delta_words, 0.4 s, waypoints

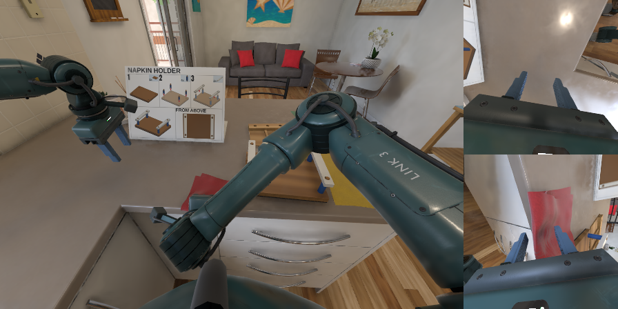R -65 419 262, 3 71 70, 3 -71 71, 54. L -317 296 381, 0 99 15, -5 15 -99, 54. Base. Head -5 40. Camera 1327, 0 64 77, 100 0 0

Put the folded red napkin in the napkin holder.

R left 1 up 22 away 8 tipaway 0 close 14 L right 0 B500500500
